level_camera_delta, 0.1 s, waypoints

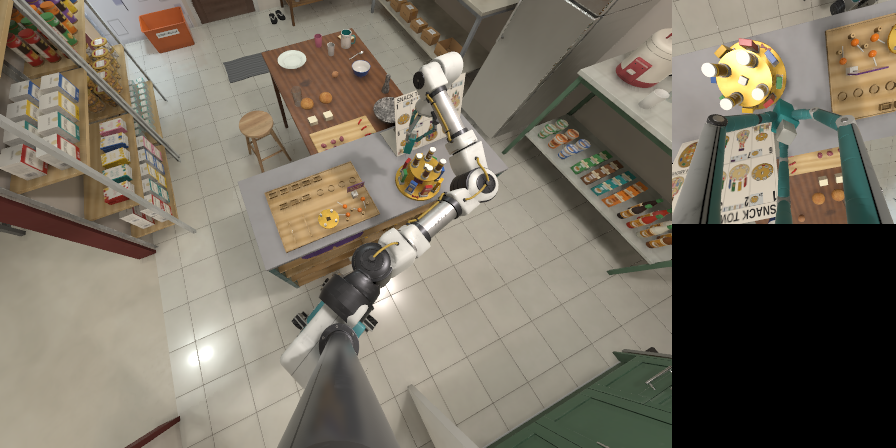R 322 753 690, -3 100 0, -94 -3 33, 29, tips 0 -18 198, 18 9 199, -21 12 199. Base. Head -50 68. Camera 1040, 0 93 37, 100 0 0

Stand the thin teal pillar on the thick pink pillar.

R563484481500502499485t500504499i483497495m517495495 B500500500
